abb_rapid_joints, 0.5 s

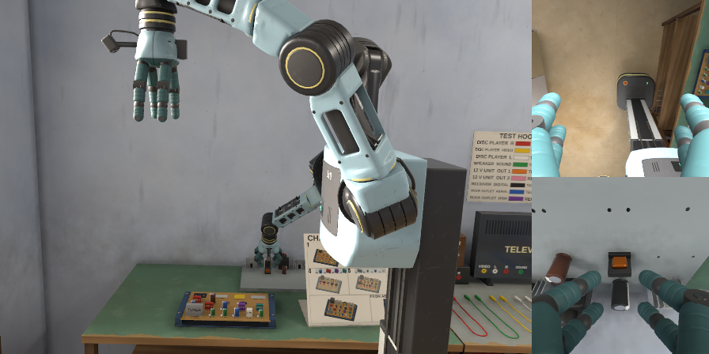R joints -42 64 14 68 43 -45 -5, 205 -755 63, -1 -51 -86, 100 -3 0, 36, tips 18 -26 131, 19 26 131, -19 26 131, -19 -26 131. L joints 156 14 -139 56 -28 110 -65, 460 180 680, 0 0 -100, 0 -100 0, 112, tips 19 66 131, 19 -66 131, -19 -66 131, -19 66 131. Torso joints 807. Base. Camera 308 956 702, -5 -98 -17, -100 4 3
T_ROB_R: MoveAbsJ [-42.1,64.3,13.5,67.8,43.3,-44.6,-4.7], vmax, fine, tool0;
T_ROB_R: g_MoveTo 35.7;
T_ROB_R: Set_thumb [18.3,-26.1,131.1];
T_ROB_R: Set_index [18.6,25.8,131.3];
T_ROB_R: Set_middle [-18.6,26.0,131.2];
T_ROB_R: Set_ring [-18.6,-25.9,130.9];
T_ROB_L: MoveAbsJ [155.5,14.2,-139.5,56.4,-27.8,110.3,-65.4], vmax, fine, tool0;
T_ROB_L: g_MoveTo 111.7;
T_ROB_L: Set_thumb [18.6,66.1,131.0];
T_ROB_L: Set_index [18.6,-66.1,131.0];
T_ROB_L: Set_middle [-18.6,-66.1,131.0];
T_ROB_L: Set_ring [-18.6,66.1,131.0];
Set_torso [806.6];
Set_base [0.0,0.0,0.0];

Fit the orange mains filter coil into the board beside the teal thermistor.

T_ROB_R: MoveAbsJ [-33.2,62.8,6.7,60.8,43.1,-42.2,-8.0], vmax, fine, tool0;
T_ROB_R: g_MoveTo 36.0;
T_ROB_R: Set_thumb [18.4,-26.3,131.1];
T_ROB_R: Set_index [18.6,25.6,131.3];
T_ROB_R: Set_middle [-18.6,25.8,130.7];
T_ROB_R: Set_ring [-18.6,-26.3,130.9];
T_ROB_L: MoveAbsJ [155.6,14.2,-139.5,56.4,-27.8,110.3,-65.4], vmax, fine, tool0;
Set_base [-0.1,0.0,0.0];
